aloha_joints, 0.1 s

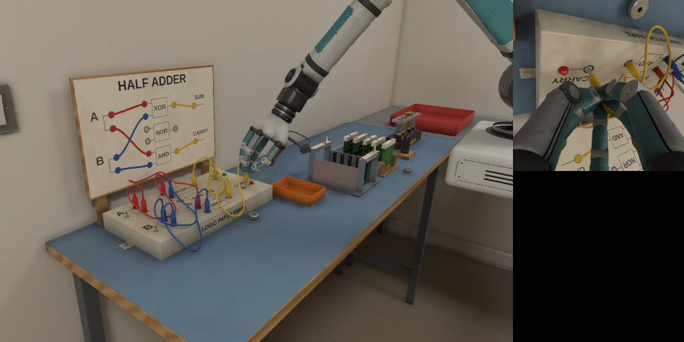R joints -19 33 109 64 23 -91, 612 280 98, 29 47 -83, 51 66 55, 6, tips 0 -3 143, 10 1 145, 7 13 149, -7 13 149, -10 2 145. Torso joints 714. Base. Camera 33 1022 440, 56 -75 -35, -80 -60 1
[-0.324, 0.579, 1.902, 1.111, 0.407, -1.596, 0.04, 0.000, -0.003, 0.143, 0.010, 0.001, 0.145, 0.007, 0.013, 0.149, -0.007, 0.013, 0.149, -0.010, 0.002, 0.145, 0.714, 0.000, 0.000, 0.000]

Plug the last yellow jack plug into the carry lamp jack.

[-0.327, 0.588, 1.891, 1.105, 0.406, -1.588, 0.00, 0.000, 0.000, 0.141, -0.006, 0.000, 0.136, 0.006, 0.008, 0.147, -0.006, 0.008, 0.146, 0.005, 0.003, 0.135, 0.714, 0.000, 0.000, 0.000]
